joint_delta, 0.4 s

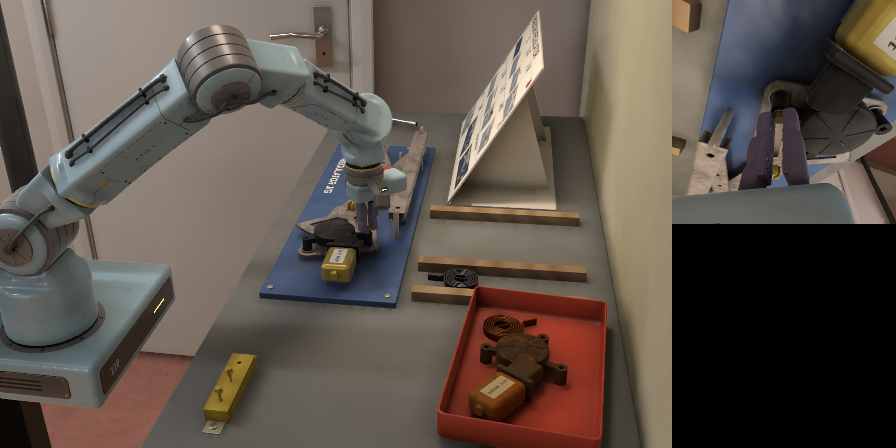R joints -2 49 47 94 -60 65 -85, 535 277 57, 1 0 -100, -76 -65 0, 9. Torso joints 572. Base. Camera 768 -1007 727, -19 87 -46, 98 20 -4

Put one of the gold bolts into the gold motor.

R491495482500523488600491
